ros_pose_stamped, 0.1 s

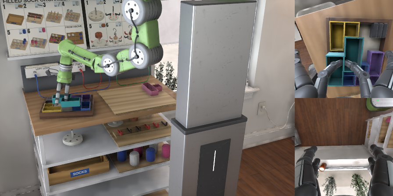R 536 -615 1047, 0 0 -100, 0 100 0, 126, tips 18 -74 147, 18 74 147, -18 74 147, -18 -74 147. L 489 450 924, 6 17 -98, 96 -28 1, 126, tips 18 98 131, 18 -104 128, -18 -7 146, -18 7 146. Base. Camera -1079 690 1591, 84 -37 -40, -40 -91 1
right_pose: {position: {x: 0.5363, y: -0.6149, z: 1.0472}, orientation: {x: 0.000, y: -1.000, z: -0.001, w: 0.001}}
right_gripper: {position: 0.1261}
right_thumb: {thumb_x: 0.0184, thumb_y: -0.0738, thumb_z: 0.1467}
right_index: {index_x: 0.0184, index_y: 0.0736, index_z: 0.1467}
right_middle: {middle_x: -0.0184, middle_y: 0.0736, middle_z: 0.1467}
right_ring: {ring_x: -0.0184, ring_y: -0.0736, ring_z: 0.1467}
left_pose: {position: {x: 0.4894, y: 0.4501, z: 0.9237}, orientation: {x: -0.795, y: -0.599, z: -0.076, w: 0.052}}
left_gripper: {position: 0.1261}
left_thumb: {thumb_x: 0.0184, thumb_y: 0.0983, thumb_z: 0.1307}
left_index: {index_x: 0.0184, index_y: -0.1036, index_z: 0.1279}
left_middle: {middle_x: -0.0184, middle_y: -0.0072, middle_z: 0.1457}
left_ring: {ring_x: -0.0184, ring_y: 0.0074, ring_z: 0.1457}
base: {forward: 0.0000, left: 0.0000, turn_left: 0.000}

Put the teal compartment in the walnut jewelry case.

right_pose: {position: {x: 0.5362, y: -0.6147, z: 1.0473}, orientation: {x: 0.000, y: -1.000, z: -0.001, w: 0.002}}
left_pose: {position: {x: 0.4896, y: 0.4499, z: 0.9205}, orientation: {x: -0.795, y: -0.599, z: -0.076, w: 0.052}}
left_thumb: {thumb_x: 0.0184, thumb_y: 0.0984, thumb_z: 0.1307}
left_index: {index_x: 0.0184, index_y: -0.1038, index_z: 0.1277}
left_middle: {middle_x: -0.0184, middle_y: 0.0106, middle_z: 0.1367}
left_ring: {ring_x: -0.0184, ring_y: -0.0103, ring_z: 0.1368}
base: {forward: 0.0002, left: -0.0001, turn_left: 0.000}
